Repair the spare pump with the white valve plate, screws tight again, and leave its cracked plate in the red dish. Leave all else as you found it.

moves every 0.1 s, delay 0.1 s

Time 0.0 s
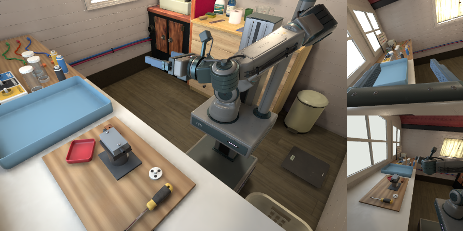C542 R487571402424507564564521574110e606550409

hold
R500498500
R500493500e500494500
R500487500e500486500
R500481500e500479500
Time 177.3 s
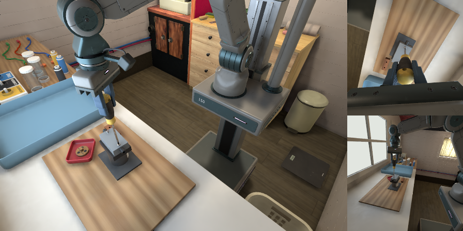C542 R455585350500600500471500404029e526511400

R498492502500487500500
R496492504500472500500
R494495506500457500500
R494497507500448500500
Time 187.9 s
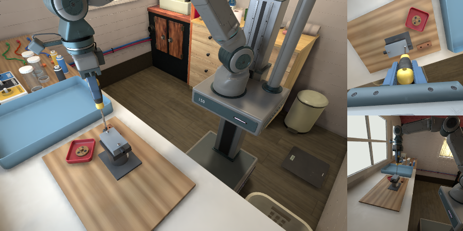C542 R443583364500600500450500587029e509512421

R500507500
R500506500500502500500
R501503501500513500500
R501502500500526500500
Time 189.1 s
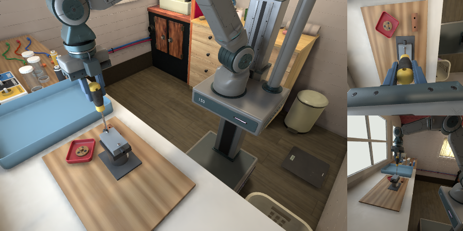C542 R443585364500600500583501556029e514511415

R500502500501557499500
R500502500500557499500
R500502501500557499500
R500502500500556499500
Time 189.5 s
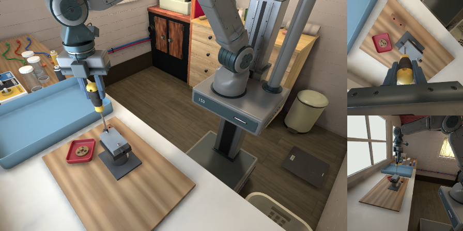C542 R443585364500600500598500481029e516511411

R500502500500556499500e506501487
R500502500500557499500
R500502500500557499500
R500502500500556499500
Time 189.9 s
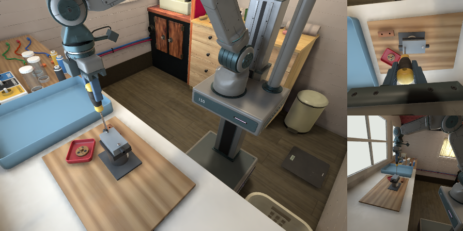C542 R443585364500600500556500417029e519512407

R500502501500556499500
R500502501500557499500
R501502501500557499500
R501502500501557499500
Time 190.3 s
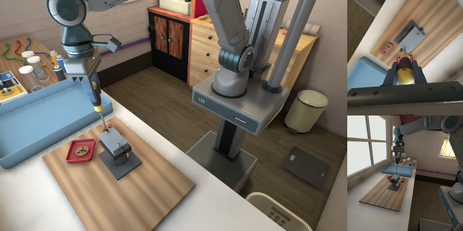C542 R442585364500600500481500402029e521512403

R501502500501556499500
R500502500500556499500
R501502501500557499500
R501502501500557500500
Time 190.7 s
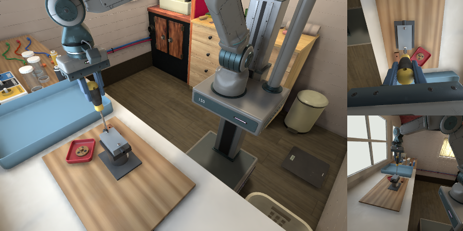C542 R442585364500600500417500444029e523513399

R501502500500557500500
R500502500500556499500
R500502500500556499500
R501502500500557499500
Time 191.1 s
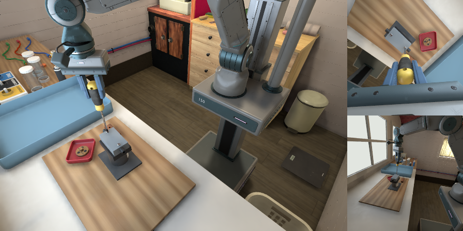C542 R443585364500600500402500519029e525515395

R501502500501557500500
R501502500501555500500
R501502500500548500500
R500502501500538500500
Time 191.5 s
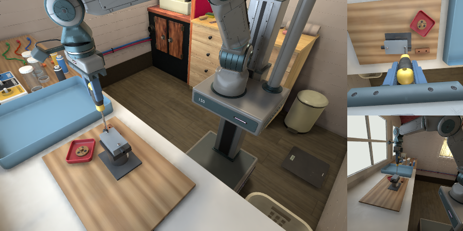C542 R443585364500600500441500580029e527516391

R500502500500522499500
hold
hold
hold
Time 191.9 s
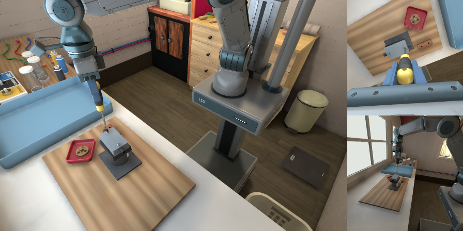C542 R443585364500600500457500590029e527517389

R500501501
R500499501
R500495501501500500500
R501492500501498500500
R500494500500486500500
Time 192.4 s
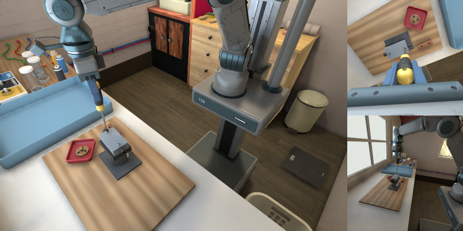C542 R443584365500600500457500590029e527517390

R499498500500472500500
R499500501500457500500
R500499500500447500500
R500499500499442500500
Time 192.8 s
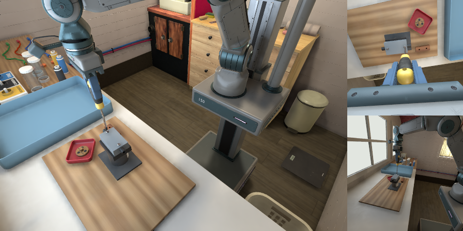C542 R443583364500600501422500563029e526515393

R500499500500440500500
R500500500500440500500
R500499500500440501500
R500500500500441500500
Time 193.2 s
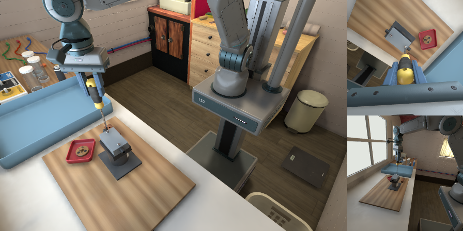C542 R443583364500600501401500484029e524513398

R500500500500441500500
R500500499500441500500
R500500500500440500500
R500499500500440500500
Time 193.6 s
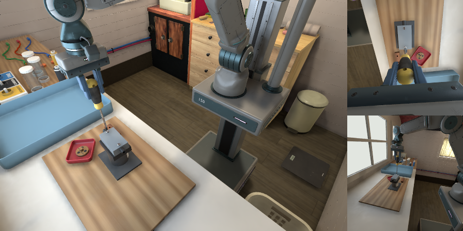C542 R443583364500600500445500416029e521512403

R500499500500440500500
R500499499500441500500
R501500499500441500500
R500500500500440500500e497499506
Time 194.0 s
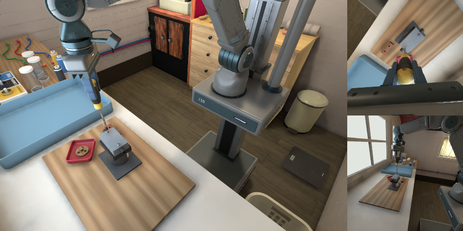C542 R443583364500600500525500403029e519512406

R500500500500440500500
R501500500500440501500
R501500500500441501500
R501500501500441500500
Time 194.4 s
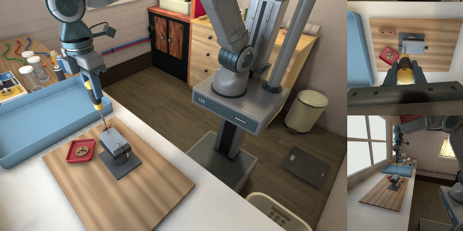C542 R443583364500600500589500454029e518511409

R500499500501440500500
R500500500501440500500
R500500500500440500500
R500500501500441500500
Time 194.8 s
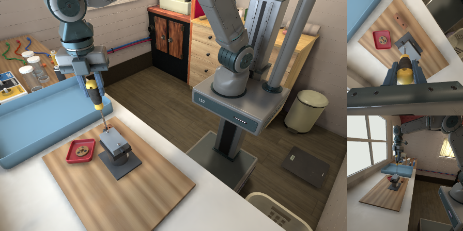C542 R443583364500600501594500535029e515511413

R500500501500441500500
R501499500500440500500
R501499500500440500500
R500500501500440501500
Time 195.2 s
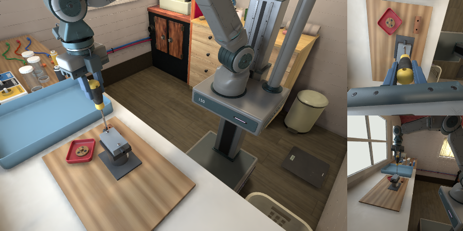C542 R443583364500600501536499593029e513511417

R499500501500442500500
R500499500500450500500
R500499500500461500500
R500500500500477500500
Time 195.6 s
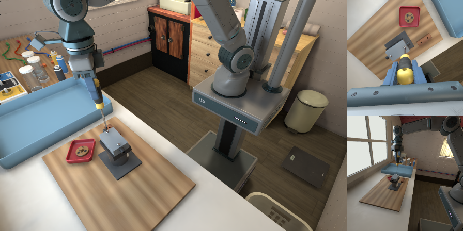C542 R443583364500600500463500593029e510512420

hold
hold
hold
R500500500
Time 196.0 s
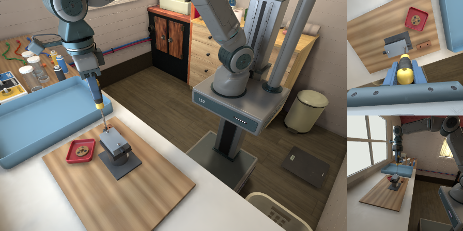C542 R443583364500600501451500587029e510512420

R500502500
R500504500
R500505500
R500505500
R500505500500502500500
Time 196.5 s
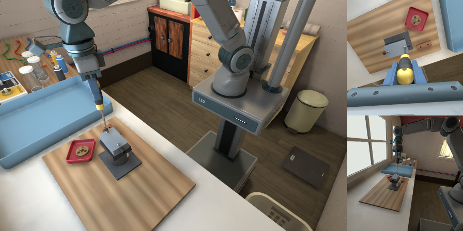C542 R443585364500600500451500587029e510512420

R500503501500512500500
R500502500500526500500
R500502500500541500500
R500502499500551500500
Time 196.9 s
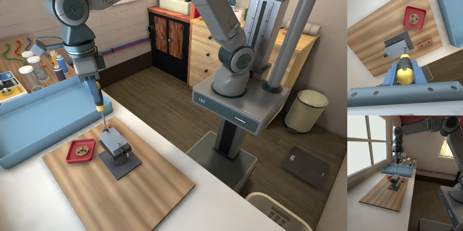C542 R443585364500600500473500596029e511512419

R500502500500555500500
R500502499500556500500
R500502499500557500500
R500502500500557500500
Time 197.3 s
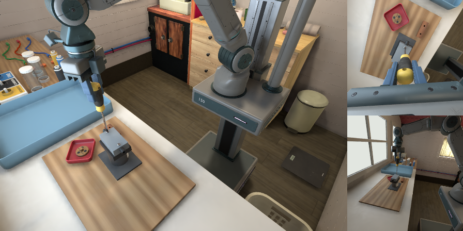C542 R443585364500600500547500589029e513511415

R500502500500557500500
R500502500500557499500
R500502500500557499500
R500502500500556499500
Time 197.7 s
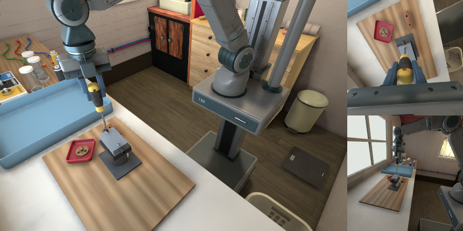C542 R443585364500600500596500529029e516511412

R500502500500556499500
R500502500500557499500
R500502500501557499500
R500502500501557499500
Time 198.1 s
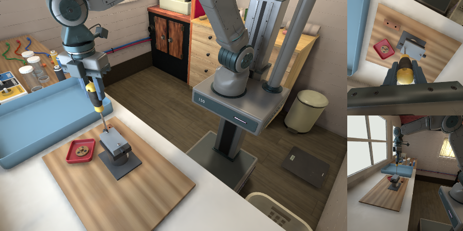C542 R443585364500600499588500453029e518511409

R500502500500557499500
R500502501500557499500
R500502500500556500500
R500502500500556499500
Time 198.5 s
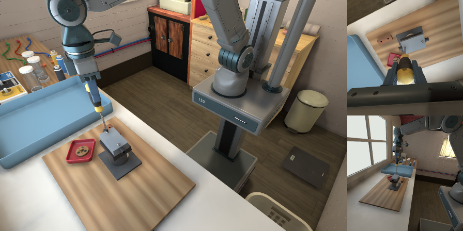C542 R442585364500600500529500404029e520512405

R500502500500557499500
R500502501500557499500
R501502500500557500500e507504487
R501502500500557500500
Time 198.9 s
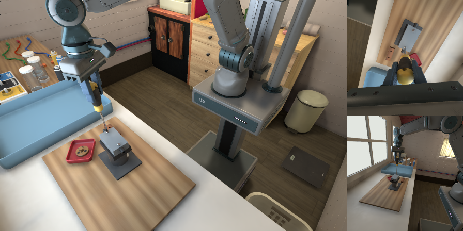C542 R442585364500600500453500412029e522513401

R500502500500557500500
R500502501500556499500
R500502501500556499500
R501502500500557500500
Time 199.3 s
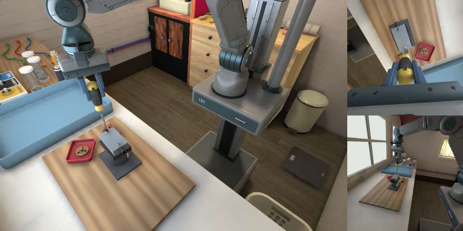C542 R442585364500600500404500471029e524514397

R501502500500557500500
R501502500500557500500
R500502500500557499500
R500502500500555499500
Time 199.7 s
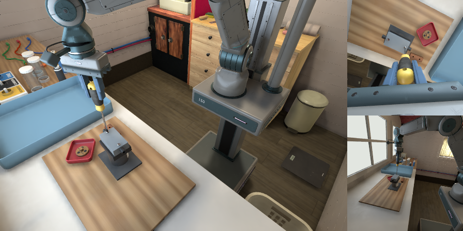C542 R443585365500600500412500547029e526516392

R500502499501548500500
R501502499501538500500
R500502500501522500500
R500502501500509500500
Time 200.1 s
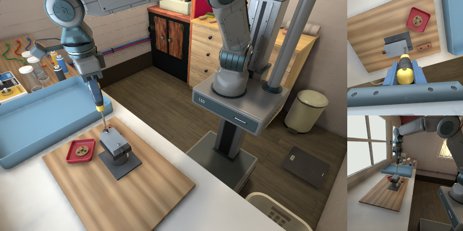C542 R443585364500600500455500589029e527518389

hold
hold
R500500500
R500498500
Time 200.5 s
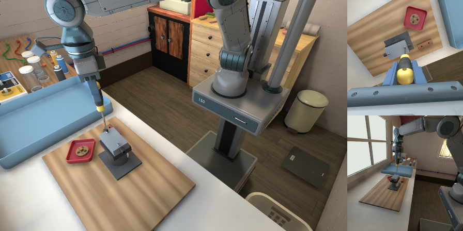C542 R443585364500600500458500591029e527518389

R500495500
R500493501500498500500
R500494500500486500500
R500497500500471500500
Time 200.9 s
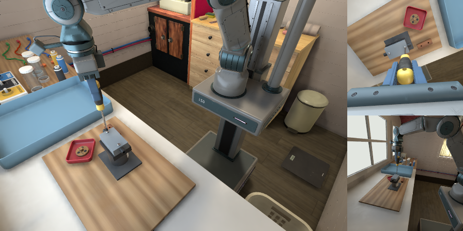C542 R443583364500600500456500590029e527517389

R500499500500456500500
R500500500500447500500
R499500501500442501500
R500500500500441500500
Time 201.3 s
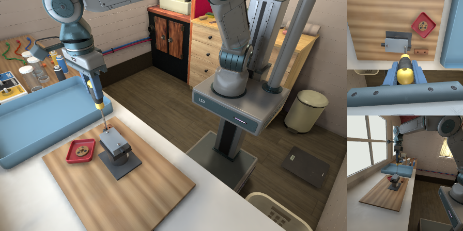C542 R443583364500600500411500546029e526515394

R500499500500441500500
R499499500500441500500
R499500500500440500500
R500500500500440500500
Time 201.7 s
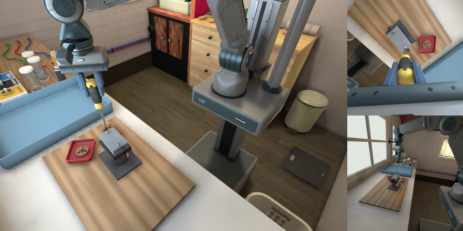C542 R443583364500600500406500466029e523514399

R500499499500440500500
R501499500500441500500
R501500500500441500500
R500500500500440500500e497497507
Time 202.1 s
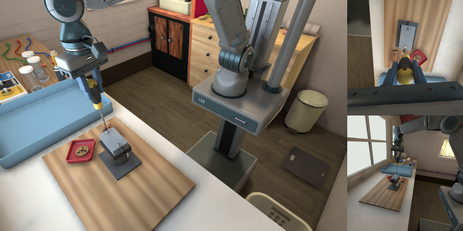C542 R443583364500600500463500407029e521512403

R500500499500440501500
R500500499500440501500
R501500500500441500500
R500499501500441500500
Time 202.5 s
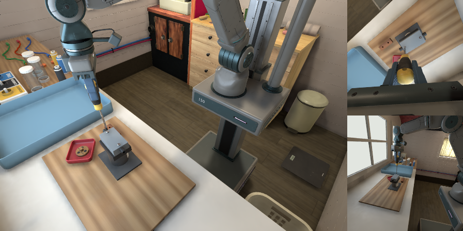C542 R443583364500600500544500410029e519511406

R500499500500440500500
R501500500500440501500
R501500500500440501500
R501500500501441500500
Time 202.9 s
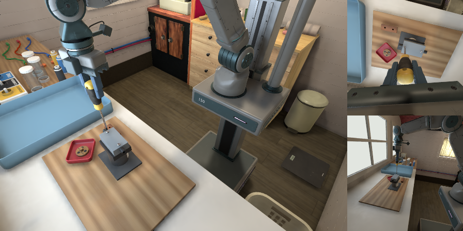C542 R443583364500600500596500473029e517511410

R500499500501441500500
R500500500500440500500
R500500501500440501500
R501500501500440501500
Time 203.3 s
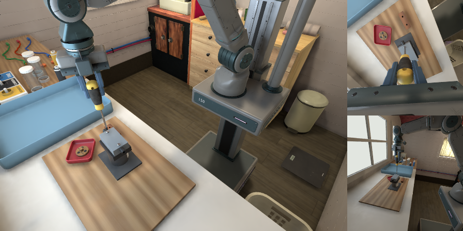C542 R443583364500600500585500553029e515511414

R501499500500441500500
R500499500500441500500
R499500501500440500500
R500500501500442500500
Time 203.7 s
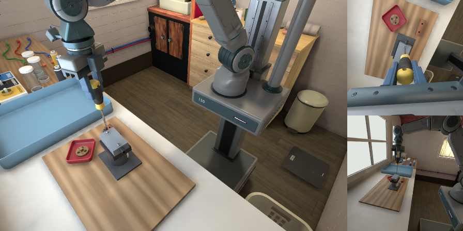C542 R443583364500600500517500598029e512511418

R500500501500450500500
R500499500500461501500
R500500500500477501500
R500499500500491500500
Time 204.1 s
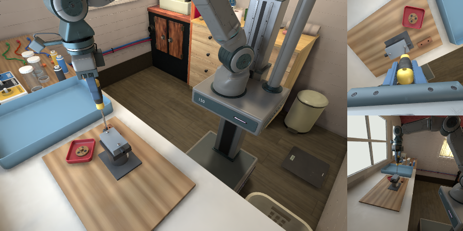C542 R443583364500600500454500589029e511512420

R500500500
R500500500500500500500
hold
hold
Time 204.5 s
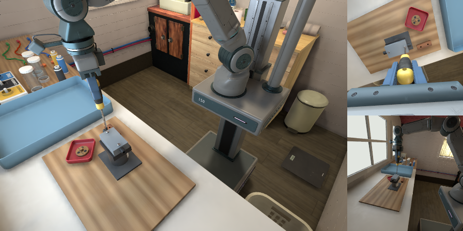C542 R443583364500600500451500587029e510512420

R500502500
R500505500
R500507500
R500506500500502500500
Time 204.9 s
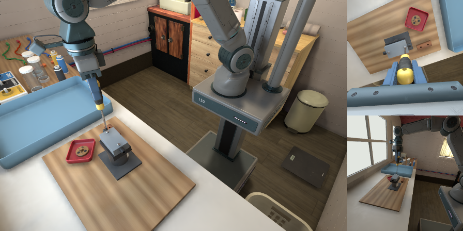C542 R443584364500600500451500587029e510512420

R500504500500513500500
R500502500500526500500
R500502499500541500500
R500502499500551499500
